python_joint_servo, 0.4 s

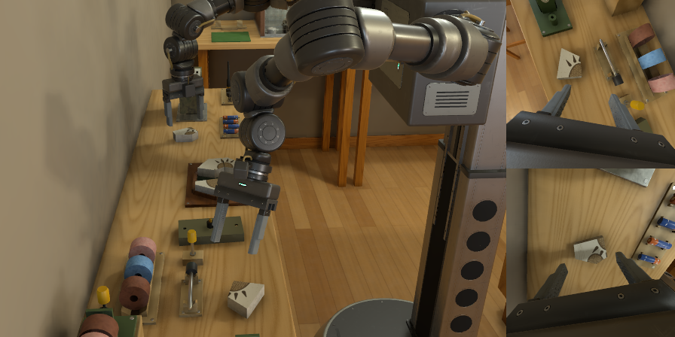R joints 97 21 -118 64 -70 17 14, 641 -268 69, 0 0 -100, -86 -51 0, 89. L joints 109 37 -135 115 -73 -21 43, 512 407 77, 26 40 -88, 84 -54 0, 70. Torso joints 752. Camera 527 1277 646, -5 -90 -43, -100 6 0
right.servo_j([1.696, 0.359, -2.054, 1.112, -1.224, 0.298, 0.244])
right.gripper.move(0.089)
left.servo_j([1.899, 0.639, -2.349, 2.007, -1.276, -0.370, 0.754])
left.gripper.move(0.070)
torso.move(0.752)

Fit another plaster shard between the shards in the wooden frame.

right.servo_j([1.695, 0.358, -2.055, 1.110, -1.224, 0.299, 0.243])
left.servo_j([1.903, 0.793, -2.371, 1.900, -1.287, -0.350, 0.691])
